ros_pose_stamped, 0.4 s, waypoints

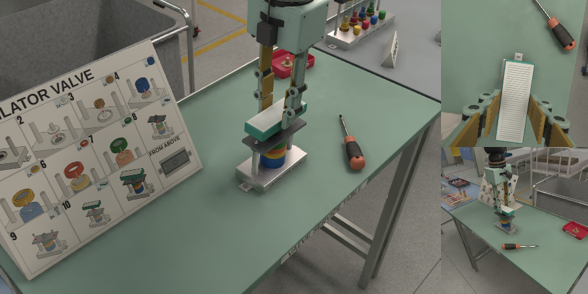R 838 434 165, 0 0 -100, -100 1 0, 48. Camera 379 1066 736, 53 -54 -66, -71 -70 0
pose: {position: {x: 0.8384, y: 0.4344, z: 0.1646}, orientation: {x: -0.704, y: 0.711, z: 0.000, w: 0.001}}
gripper: {position: 0.0484}

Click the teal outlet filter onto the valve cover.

pose: {position: {x: 0.8384, y: 0.4345, z: 0.1666}, orientation: {x: -0.704, y: 0.711, z: -0.001, w: -0.002}}
gripper: {position: 0.0737}
